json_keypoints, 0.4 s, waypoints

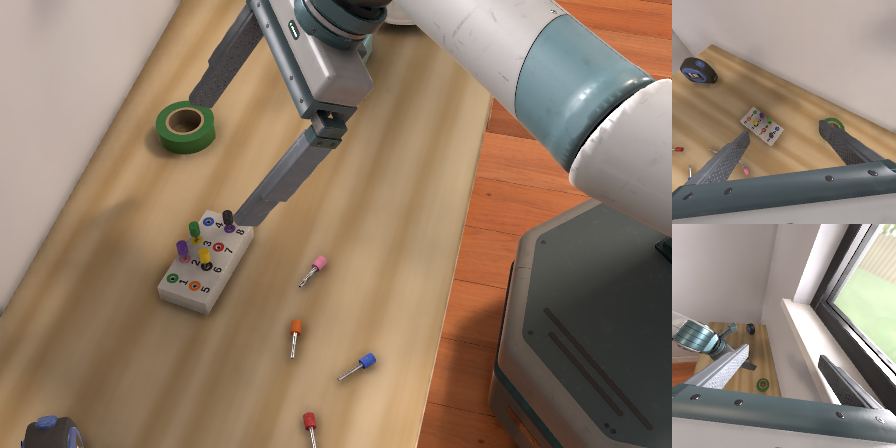R 554 -316 431, 81 29 -51, 42 -89 16, 128. L 675 -128 99, 53 -22 -82, -16 -97 16, 128. Camera 873 422 710, -31 -55 -78, -86 51 -2
{"right": {"points": [456.7, -351.7, 492.0, 522.5, -250.5, 419.2, 585.1, -382.5, 442.7]}, "left": {"points": [612.0, -101.9, 197.6, 663.0, -200.5, 110.7, 687.4, -56.3, 87.5]}}

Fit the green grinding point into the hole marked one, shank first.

{"right": {"points": [456.7, -351.7, 492.0, 522.4, -250.4, 419.2, 585.2, -382.3, 442.9]}, "left": {"points": [644.3, -110.4, 189.5, 728.6, -186.7, 106.2, 733.1, -38.8, 106.6]}}
